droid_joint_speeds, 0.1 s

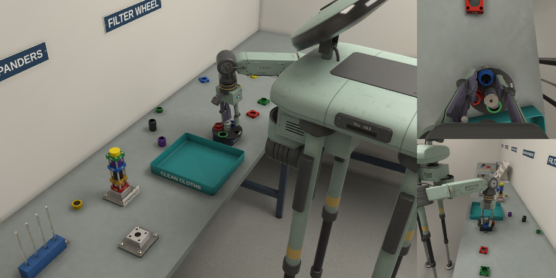R joints 90 105 -75 127 -75 99 -45, 554 -181 69, -2 -16 -99, -99 11 0, 38. Torso joints 612. Base. Camera -209 978 899, 50 -66 -55, -80 -60 0

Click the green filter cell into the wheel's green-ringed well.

[-0.28, 0.03, 0.14, -0.34, -0.10, 0.03, -0.60, 0.63, -0.002, 0.000, 0.000, 0.00]
